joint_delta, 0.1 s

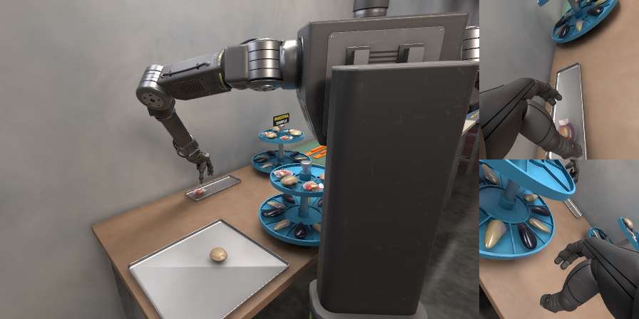R joints 71 55 -120 121 -149 25 -149, 352 -117 133, 0 0 -100, 43 90 0, 49, tips 13 9 104, 20 70 105, 5 70 105, -8 34 55, -18 33 50. L joints 72 75 -122 84 138 -5 -51, 445 460 105, 0 -2 -100, -97 25 0, 69, tips 12 2 105, 20 -80 105, 5 -80 105, -8 -34 55, -18 -33 50. Torso joints 909. Base. Camera -565 217 566, 93 9 -35, 8 -100 -5

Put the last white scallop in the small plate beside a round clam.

R501500500500501500500501t500500500i500500500m500500500l500500500 L523396385386589608648501t500501500i500500500m500500500r500500499l500500500 B500500500
